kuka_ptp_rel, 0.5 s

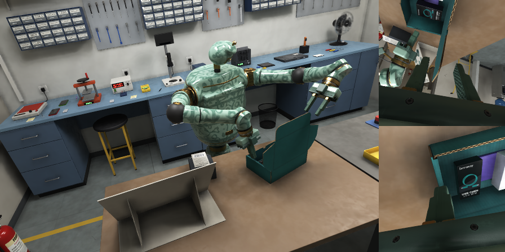R joints 112 36 -110 109 109 -76 92, 501 -120 102, 21 14 -97, -5 99 13, 0. L joints 102 27 -68 54 153 -108 -21, 614 119 295, -1 -70 -71, 100 1 -3, 42. Torso joints 314. Base. Camera 1196 -749 785, -80 37 -47, 48 87 -14

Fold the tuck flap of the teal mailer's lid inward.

R: PTP_REL {A1 -1.60, A2 -0.37, A3 -0.41, A4 -0.26, A5 -2.15, A6 1.10, A7 0.27}
L: PTP_REL {A1 -2.33, A2 -1.44, A3 0.12, A4 2.94, A5 -3.94, A6 4.87, A7 -0.18}
L: GRIP(24.7)
